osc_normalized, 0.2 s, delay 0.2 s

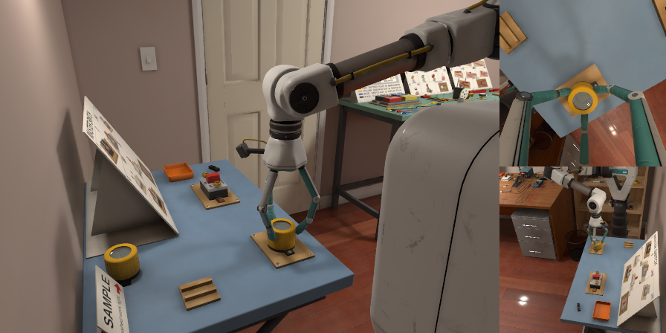R 524 -29 45, 0 0 -100, 57 -82 -1, 53, tips 0 -33 199, 30 13 199, -25 19 199. Base. Camera -35 200 427, 89 -26 -37, -28 -96 -1

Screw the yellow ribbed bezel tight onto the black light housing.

[0.000, 0.000, 0.000, 0.000, 0.000, 0.000, 0.39, 0.000, -0.050, 0.006, 0.088, 0.007, 0.013, -0.051, 0.063, 0.012, 0.000, 0.000, 0.000]
